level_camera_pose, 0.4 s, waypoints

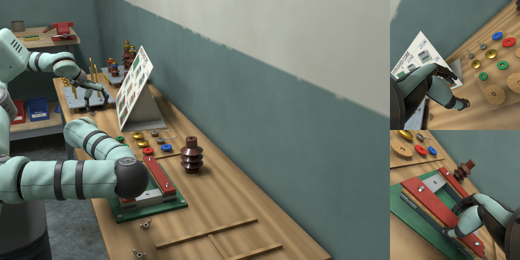R -235 635 1095, 0 100 0, 93 0 37, 41, tips 12 12 104, 17 65 105, 4 66 105. L -378 542 1478, 0 100 0, -80 0 -59, 53, tips 13 -7 104, 17 -72 105, 3 -72 105. Base. Camera 1493, -1 40 92, 100 2 0
R441659524500600500593500537041t500500500i500500500m500500500 L406635619500600500420500441053t500500500i500500500m500500500 B500500500

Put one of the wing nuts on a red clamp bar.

R441658524500600500593500537037t501503500i500497500m500497500
